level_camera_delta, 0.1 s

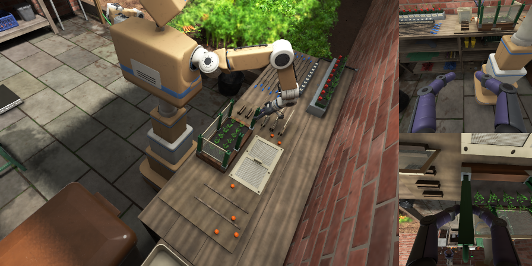R 380 884 826, -42 86 27, -56 -2 -83, 14, tips 0 -15 144, 0 15 145. L -237 833 1438, 71 51 -48, -56 0 -83, 38, tips 0 28 146, 0 -27 146. Base. Camera 1073, 3 79 61, 100 -4 0

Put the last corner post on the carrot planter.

R500504501500500500486t500534479i500450459 L500500500500500500501i500500501 B500500500
